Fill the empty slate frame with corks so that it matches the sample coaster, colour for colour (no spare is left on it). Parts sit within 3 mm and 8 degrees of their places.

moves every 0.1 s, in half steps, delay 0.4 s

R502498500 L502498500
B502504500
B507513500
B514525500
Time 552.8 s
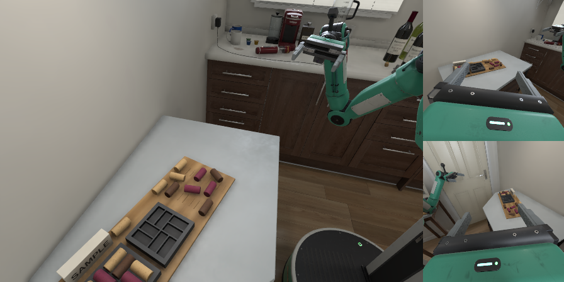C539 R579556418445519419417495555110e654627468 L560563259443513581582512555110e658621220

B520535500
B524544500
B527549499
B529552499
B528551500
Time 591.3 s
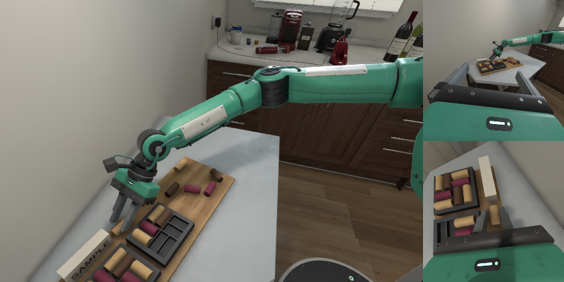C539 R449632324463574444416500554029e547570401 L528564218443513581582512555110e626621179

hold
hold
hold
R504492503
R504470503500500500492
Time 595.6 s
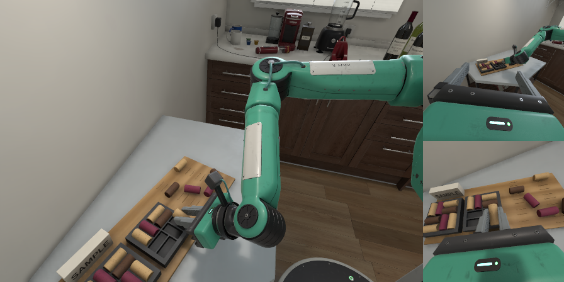C539 R487621327429558540549500587020e542560391 L528563218443513581582512555110e626621179

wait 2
R493514507e497494491
R486528514e496486489
R488526512e497494491
R495520507498500500500e500506498
R502514502496500497500
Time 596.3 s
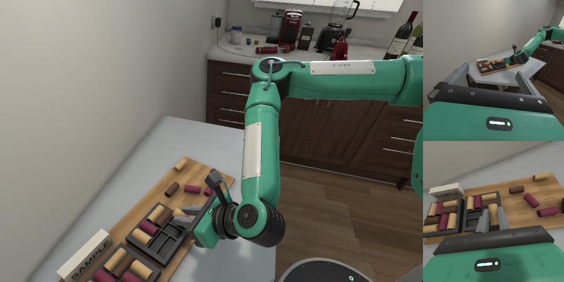C539 R486622327429558540549499587020e542559391 L528563218443513581582512555110e626621179

R504510503495500493500
R502506502492500487500
R500502502491500482500
R500502502489500482500
R500502502489500482500
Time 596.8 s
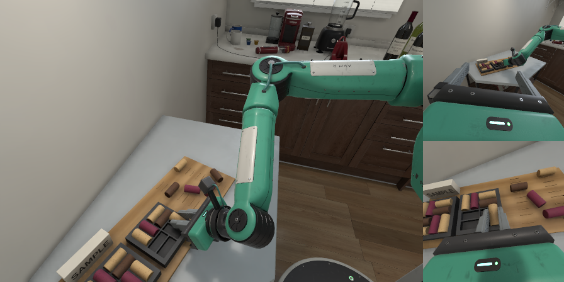C539 R485628329431561539549500587020e542559391 L528563218443513581582512555110e626621179

R500500502494500489500
hold
hold
R502500502500500500510
R502500502500500500505
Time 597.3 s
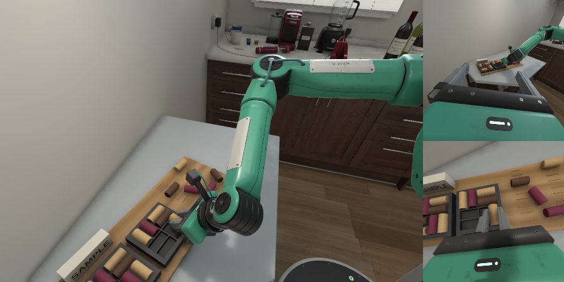C539 R484629329441573534549500587020e543559394 L528563218443513581582512555110e626621179

hold
hold
R502492502
R502482502
R499472520498500500500
R496470552498500498500
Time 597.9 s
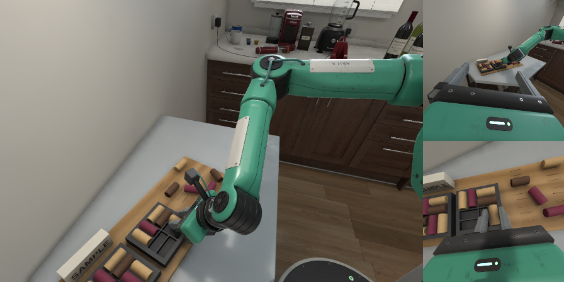C539 R484629329441573534549500587025e543559395 L528563218443513581582512555110e626621179

R493476584497500495530e522476570
R488488603497502495500e530478581
R489496596497502495500
R494500568
R496498538498500498500
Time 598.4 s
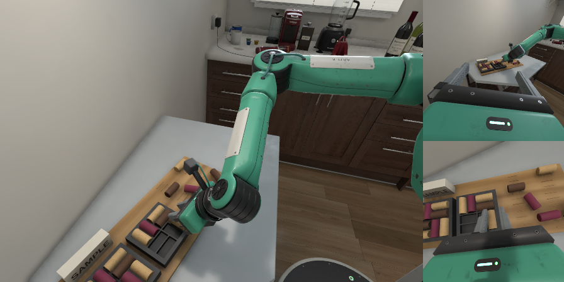C539 R483624337442575533549500587027e546555405 L528564218444513582582512555110e626621179

R500498516
hold
hold
hold
hold
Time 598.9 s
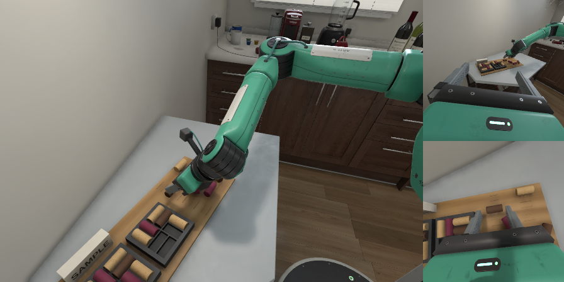C539 R480623355445577531550500587055e551553417 L528563218443513581582512555110e626621179

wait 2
R489514508
R476528512
R478534511500498500500
R489530506
R497520504
R502512502500500500500
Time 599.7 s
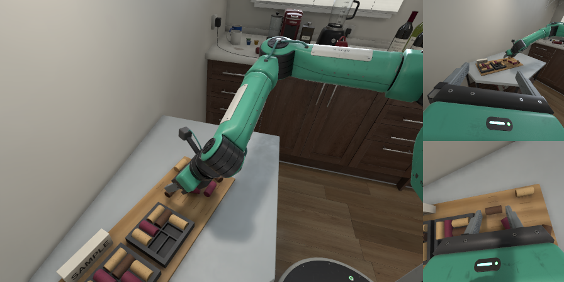C539 R479624356445577532550500587055e551554417 L528563218443513581582512555110e626621179

hold
hold
R502498502500500500485
hold
hold
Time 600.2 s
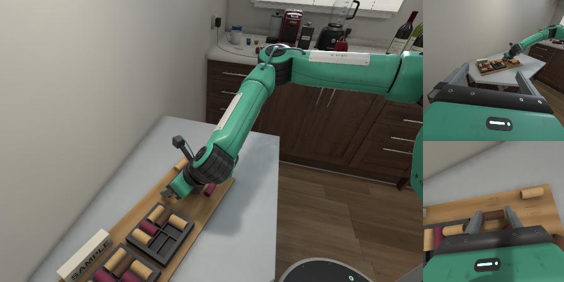C539 R476632357445577531549500587055e551558415 L528563218443513581582512555110e626621179

hold
R502494500500500500492
R502474500
R503454496e498470502
R504444476504500499500
R504446450509500497500
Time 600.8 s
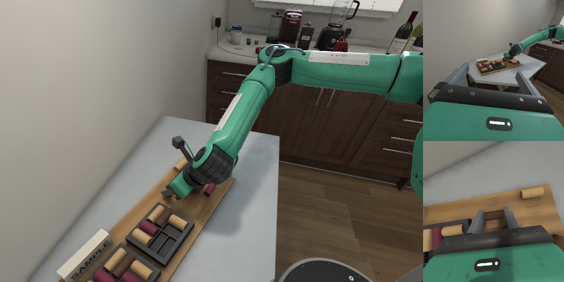C539 R476632357445578531549500587046e551558415 L528564218443513581582512555110e626621179

R502462421511500496500
R503478401511500496500
R504490395511500496500
R506498398511500496500e471502386
R506502406511500496500
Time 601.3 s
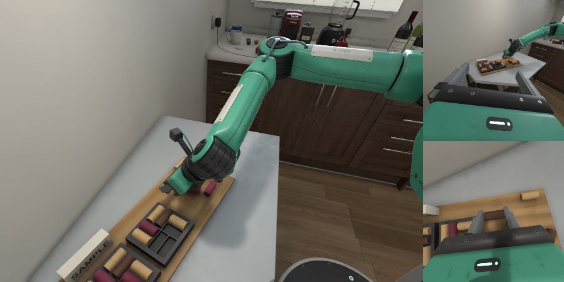C539 R476620349446577535549495587046e546551406 L528563218443513581582512555110e626621179

R504504420511500496500
R503506442509500495500
R503504464
R502500484502500500500
R502498498
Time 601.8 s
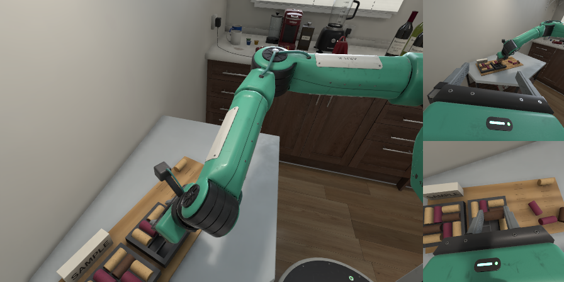C539 R476618324450575542549485586046e540551382 L528563218443513581582512555110e626621179

hold
hold
hold
hold
hold
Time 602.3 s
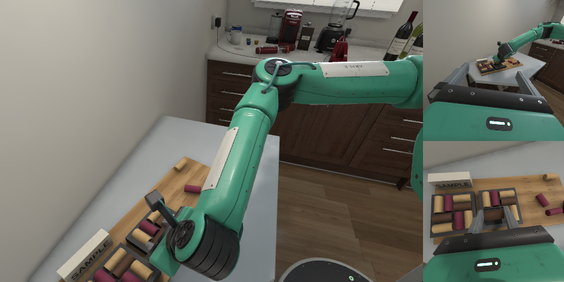C539 R476620315451574546549479585046e539553371 L528563218443513581582512555110e626621179

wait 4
R491510509
R482524513500498500500
R484526510
R493520505
R498512502496500501500
R500506500491500505500
R504506503487500508500
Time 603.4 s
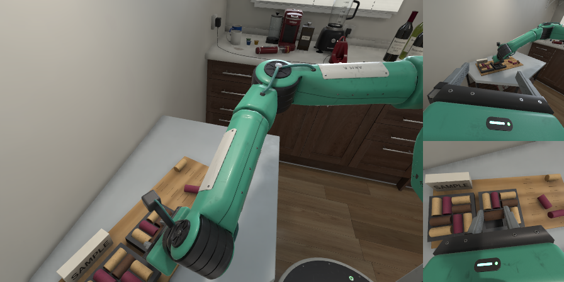C539 R474623316451574546548479585046e539556371 L528564218443513581582512555110e626621179

R505508505482500509500
R503508505480500509500
R503506505482500509500
R503502505489500506500
hold
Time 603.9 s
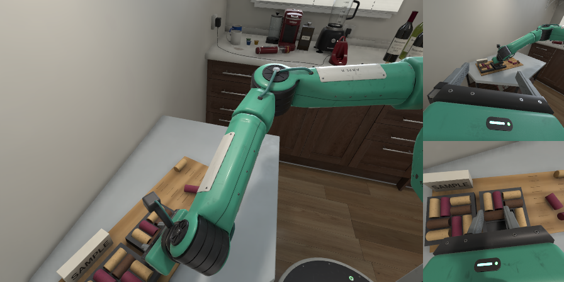C539 R473627316449575541549486586046e540557373 L528563218443513582582512555110e626621179

R502498500
hold
hold
hold
R502498502500500502510
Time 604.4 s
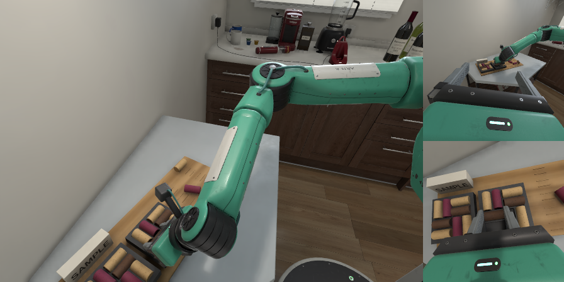C539 R473628317444577532549500587046e540559380 L528563218443513581582512555110e626621179

R502498502500500502505
hold
hold
R502492500
R502480500
R506474515
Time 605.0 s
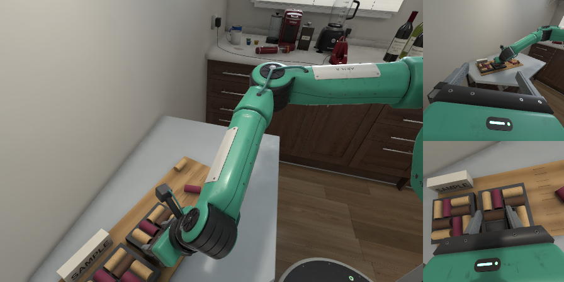C539 R473628317444576532549500587051e540559380 L528563218443513581582512555110e626621179

R508474540
R512478569498500498504
R517484590
R519490604e521482586
R518496606
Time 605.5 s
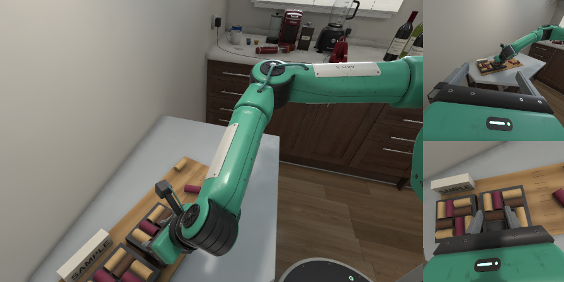C539 R473625319443576532549500587051e541556385 L528564218443513582582512555110e626621179

R518500606
R519500602
R518498606
R518498606500500498500e545484578
R517500598
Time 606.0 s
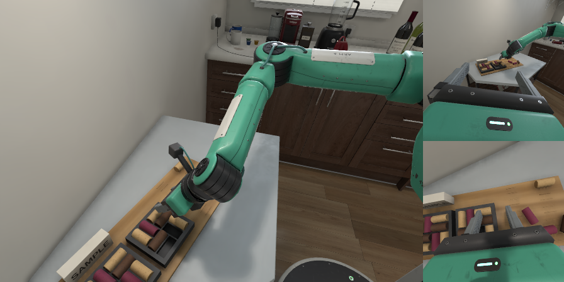C539 R477622345444577531549500587055e548552410 L528563218443513582582512555110e626621179

R515502589
R514502569
R511502548498502500500
R506500527
R502500512
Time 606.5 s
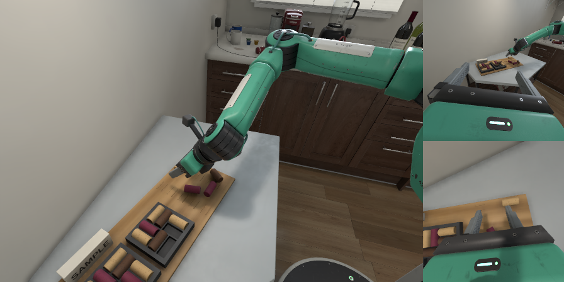C539 R482622372445577531549500587055e560550431 L528563218443513582582512555110e626621179

hold
hold
hold
hold
hold
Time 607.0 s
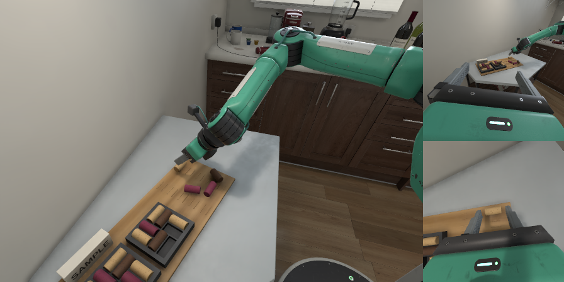C539 R483623382445578531549500587055e565550436 L528563218443513581582512555110e626621179

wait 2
R489512504500498500500
R476526509
R480532509e486512484
R491530505 Le500498500
R498520502
R502512500
R504506503
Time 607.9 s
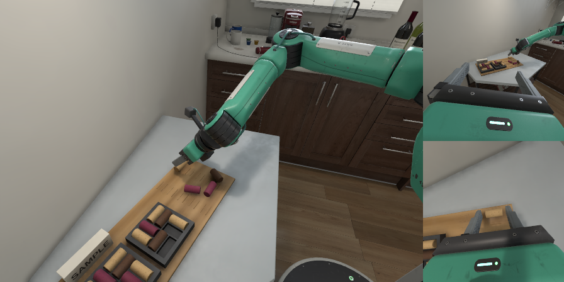C539 R480627382445578531549500587055e563552434 L528563218443513581582512555110e626621178

hold
hold
R502498500500500500486
hold
hold
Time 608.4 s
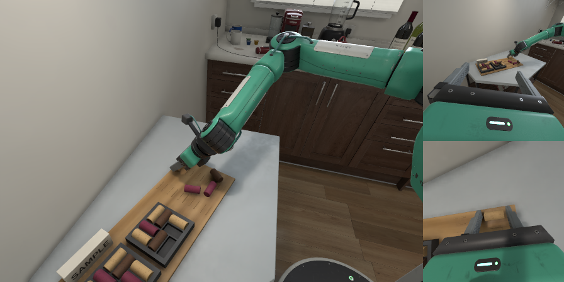C539 R479632383445578531549500587055e562553433 L528564218443513581582512555110e626621179

hold
R502494502
R502474502500500500492
R502452498
R504444476502500498500
R505448452505500497500
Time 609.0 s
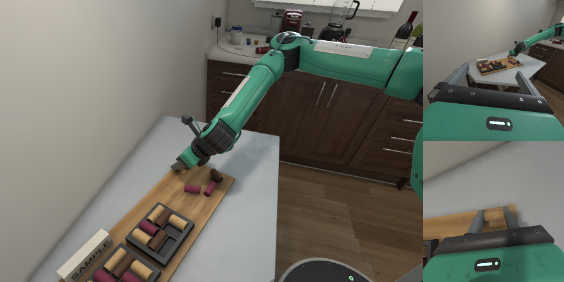C539 R479632383445578531549500587046e562553433 L528563218443513581582512555110e626621179

R505462428507500497500
R505478412507500497500
R507490404507500497500e447494421
R507496402507500497500
R507498404507500497500
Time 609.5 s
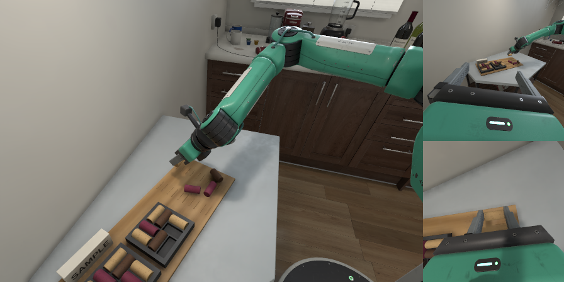C539 R479620376446578532549497587046e558548428 L528563218443513581582512555110e626621179

R506498406506500499500
R506498406506500499500
R509498404507500497500
R507500402507500497500
R506500406507500497500
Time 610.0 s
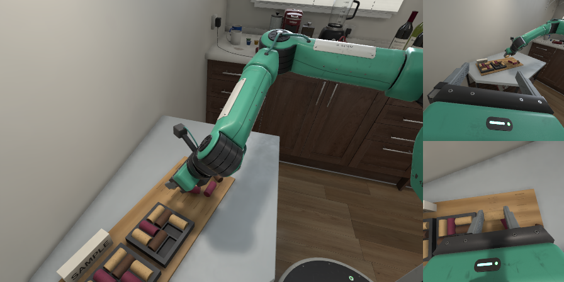C539 R480618348449577538548490587046e546548406 L528564218443513581582512555110e626621179

R507502416507500497500
R507504426506500499500e492506418
R506504448504500499500e496502437
R503504468
R502502486
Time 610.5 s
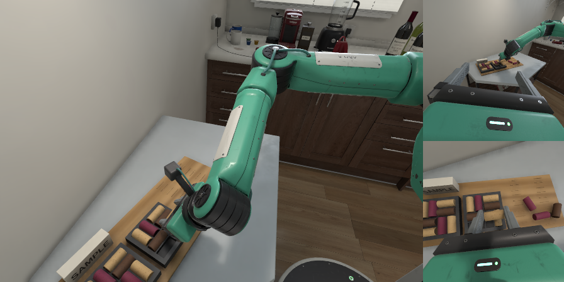C539 R481618324451576543548483586046e540551385 L528564218443513581582512555110e626621179

hold
hold
hold
hold
R502498500502500500500
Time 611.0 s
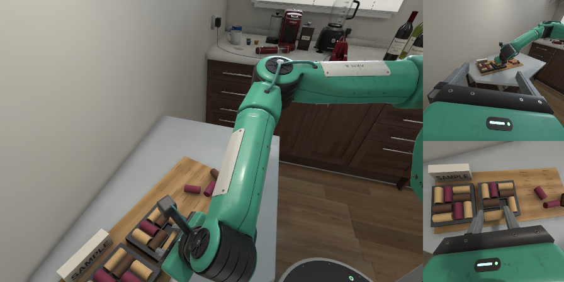C539 R482620311452575545548480585046e539552370 L528563218443513581582512555110e626621178

hold
R502498502500500500500
hold
hold
R491512509
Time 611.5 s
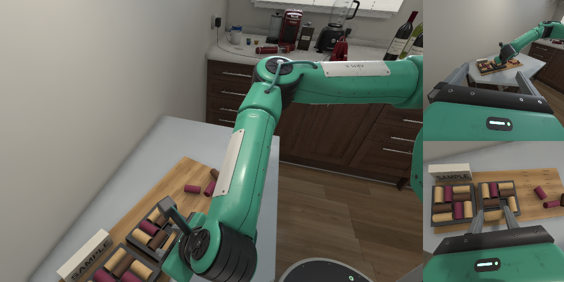C539 R482620311452575546548479585046e539552370 L528564218443513581582512555110e626621178

R480524513
R484524512
R493520507
R498514502496500501500
R500508500491500505500
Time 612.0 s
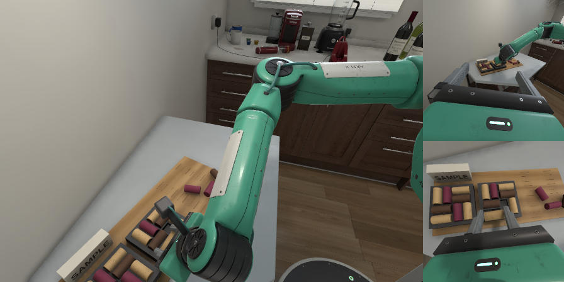C539 R480623312452575546548479585046e539554370 L528563218443513581582512555110e626621178

R502504502487500508500
R503506505482498509500
R503508505480500511500
R503506505482500511500
R504504503489500506500
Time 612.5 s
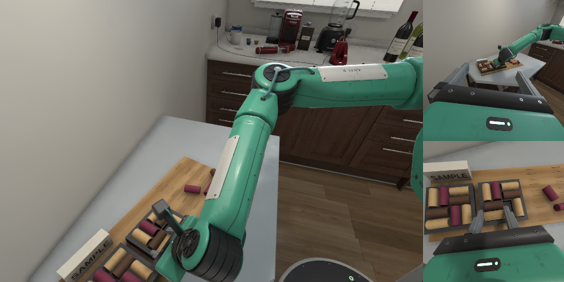C539 R478627313450576541549486586046e540556372 L528563218443513581582512555110e626621178

R504500503
hold
hold
R502498502500500500510
R502498502500500500505
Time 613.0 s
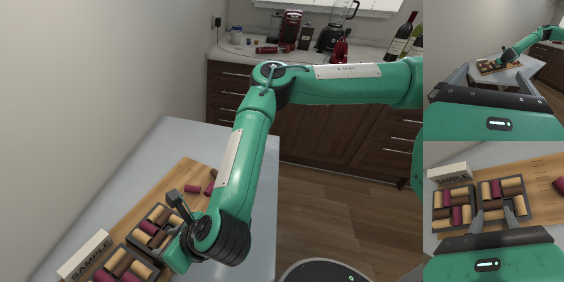C539 R479628314444577532549500587046e540558379 L528563218443513581582512555110e626621178

R502496502
R502488500
R505478505
R517472523
R532474543498498500504
R545482565498498498500
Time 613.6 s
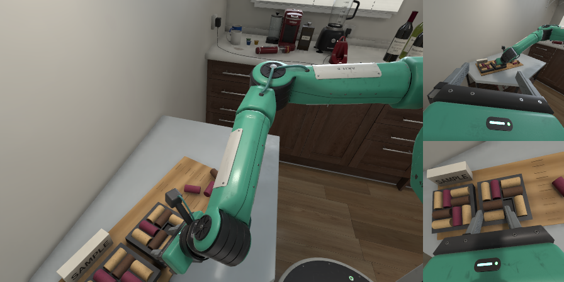C539 R479628314445577532549500587051e540558379 L528564218443513581582512555110e626621178

R556488581
R560494586498500498500
R560498586499500496500e531484592
R560500586
R560502584498498498500
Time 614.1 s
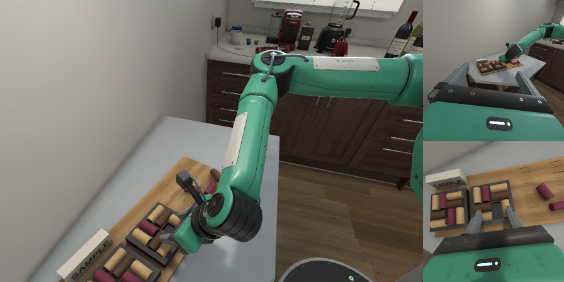C539 R486622325445578530548500588055e543553396 L528563218444513582582512555110e626621178

R555504577499498496500
R548502568
R535502550500500498500e529492547
R523502532
R512502516
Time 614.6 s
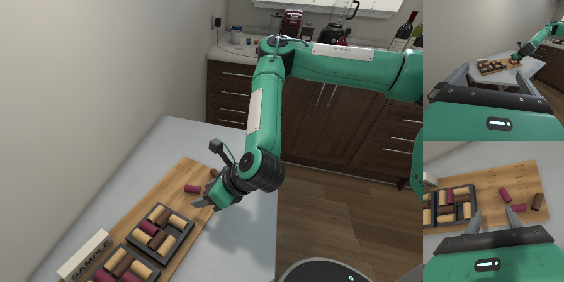C539 R502622348446580528547500588055e553551420 L528564218443513582582512555110e626621178

hold
hold
hold
hold
hold
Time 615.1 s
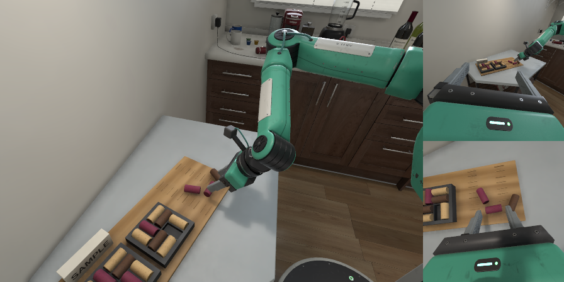C539 R509623357447580528546500589055e558550427 L528563218443513581582512555110e626621179

hold
R487512508498498500500
R474526512498496500500
R478530513500496500500
R489528508500496500500
R497520504
R502512502
hold
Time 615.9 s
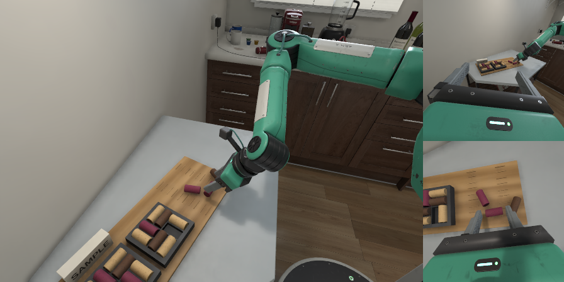C539 R506626358447581527545500589055e558552428 L528563218443513581582512555110e626621179

hold
R502498500500500500486
hold
hold
hold
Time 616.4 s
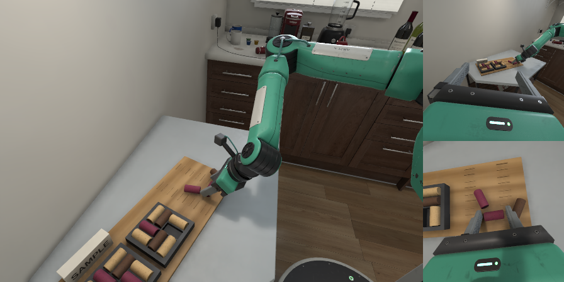C539 R504631359447581526544500590055e558554428 L528563218443513581582512555110e626621179

R502494502500500500492
R502476502e500482502
R502456500500498502500e501472504
R499446494502488502500e503464507
R494448487504478501500
R487462480504472501500
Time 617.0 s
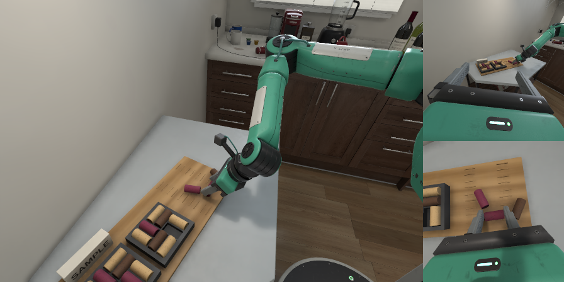C539 R504630359447581526544500590046e558553428 L528564218443513581582512555110e626621179

R486480474504468503500
R484490471504464503500
R484496471506464503500
R484498471506466503500
R484498471504466503500e498490498
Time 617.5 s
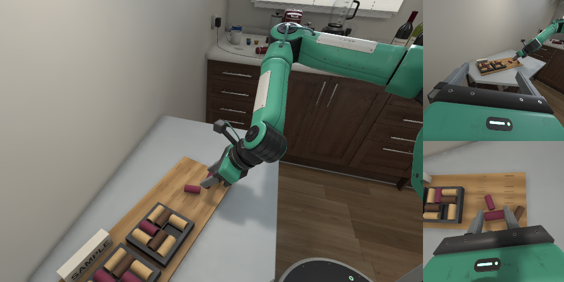C539 R502619355442580518527498596046e559545429 L528563218443513581582512555110e626621179

R484496471504464503500e500486500
R484496471504464503500e500490500
R484498471504466503500e497492495
R484498471504466503500e497492495
R486498472504466503500e497488495
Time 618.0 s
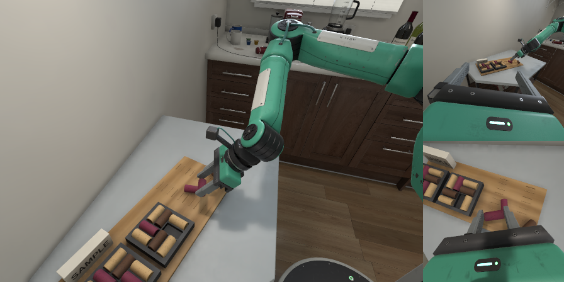C539 R496618347437578501494493600046e559543429 L528564218443513581582512555110e626621179

R486498474506466503500e494488489
R486498472506464503500e494486489
R488500472504464503500e494488489
R486496474504466503500e491482482
R486498474504466503500e491478482
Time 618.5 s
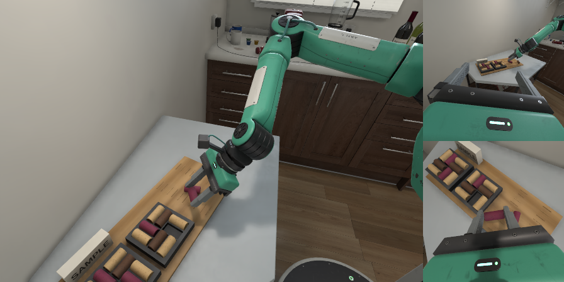C539 R492618339438577485465490593046e558541427 L528564218443513581582512555110e626621179

R488500472504464503500e489476478
R486500472506466503500
R489502476506466501500
R491502478504466501500e486478470
R494502485504474503500e492494485
